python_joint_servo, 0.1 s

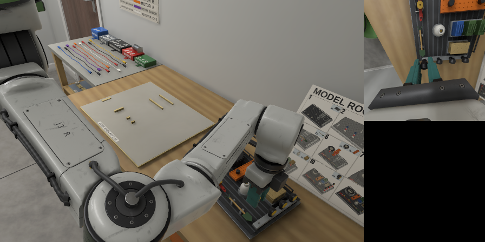R joints 94 76 -96 108 76 -89 107, 685 -375 116, -1 1 -100, 100 -4 -1, 21. Torso joints 471. Base. Camera 269 -532 649, 55 58 -60, 74 -67 3
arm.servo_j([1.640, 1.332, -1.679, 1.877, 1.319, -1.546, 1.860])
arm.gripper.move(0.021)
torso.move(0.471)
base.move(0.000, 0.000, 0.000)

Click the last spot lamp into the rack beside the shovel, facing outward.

arm.servo_j([1.632, 1.290, -1.700, 1.773, 1.267, -1.503, 1.890])
arm.gripper.move(0.010)
